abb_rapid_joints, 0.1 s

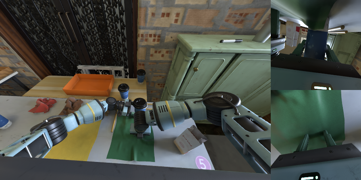R joints 95 12 -114 100 69 -67 97, 366 -12 13, 1 0 -100, -2 -100 0, 50. L joints 67 24 -73 66 140 -47 81, 511 -11 79, -1 -97 -26, 100 -1 -2, 65. Torso joints 460. Base. Head 3 45. Camera 160 4 629, 71 4 -71, 5 -100 0
T_ROB_R: MoveAbsJ [94.9,11.6,-113.9,99.5,68.9,-67.1,96.6], vmax, fine, tool0;
T_ROB_R: g_MoveTo 50.2;
T_ROB_L: MoveAbsJ [67.2,24.2,-73.2,66.2,140.5,-47.2,81.4], vmax, fine, tool0;
T_ROB_L: g_MoveTo 64.9;
Set_torso [459.6];
Set_base [0.0,0.0,0.0];
Set_head [3.1,45.0];

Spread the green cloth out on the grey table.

T_ROB_R: MoveAbsJ [94.3,11.4,-114.5,99.0,68.8,-66.7,96.2], vmax, fine, tool0;
T_ROB_R: g_MoveTo 50.3;
T_ROB_L: MoveAbsJ [67.6,23.8,-72.7,65.0,140.4,-47.5,80.4], vmax, fine, tool0;
T_ROB_L: g_MoveTo 58.8;
Set_base [-0.1,0.0,0.0];
